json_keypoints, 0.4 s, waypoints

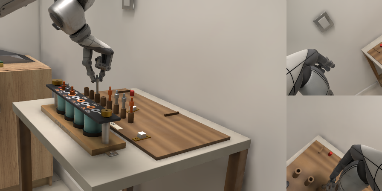R 607 37 93, 3 0 -100, 100 -1 3, 1, tips 16 37 134, 18 61 136, 7 47 69, -11 45 61. L 540 343 305, 0 0 -100, -100 0 0, 104, tips 9 10 133, 25 -112 135, 6 -113 135, -11 -113 131. Base. Camera 111 -868 343, 58 76 -28, 81 -59 7
{"right": {"points": [602.9, 37.8, 213.1, 596.4, 37.5, 92.8, 617.7, 37.3, 93.5], "thumb": [16.3, 36.7, 134.0], "index": [18.1, 61.3, 135.6], "middle": [6.8, 47.3, 69.3], "ring": [-10.5, 45.0, 61.2]}, "left": {"points": [539.9, 342.7, 424.8, 477.8, 342.6, 304.9, 601.5, 342.6, 304.6], "thumb": [8.8, 10.0, 133.1], "index": [24.9, -112.4, 134.9], "middle": [6.5, -112.6, 135.3], "ring": [-11.3, -113.2, 131.3]}, "base": [0.0, 0.0, 0.000]}

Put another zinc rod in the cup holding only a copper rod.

{"right": {"points": [577.2, 11.8, 247.3, 571.0, 12.1, 127.1, 591.0, 11.9, 127.7], "thumb": [18.2, 50.6, 129.3], "index": [20.0, 47.0, 130.4], "middle": [6.8, 48.3, 67.9], "ring": [-11.5, 46.0, 60.3]}, "left": {"points": [539.8, 342.5, 424.8, 477.8, 342.5, 304.9, 601.5, 342.5, 304.8]}, "base": [0.1, 0.7, 0.000]}
